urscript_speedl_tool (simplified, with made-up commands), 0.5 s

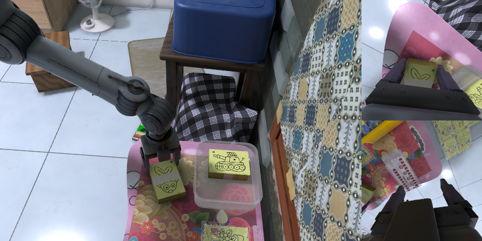R -103 607 81, 0 100 0, -41 0 -91, 94. L -45 745 474, 0 100 0, 95 0 31, 77. Camera 1038, 1 76 65, 100 -1 0

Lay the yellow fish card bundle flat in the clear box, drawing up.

right: speedl(in_tool([0.000, 0.000, 0.000, 0.00, 0.00, 0.00]), a=5)
right: rq_move(0)
left: speedl(in_tool([-0.009, 0.027, -0.082, -0.08, 0.05, 0.36]), a=5)
left: rq_move(72)
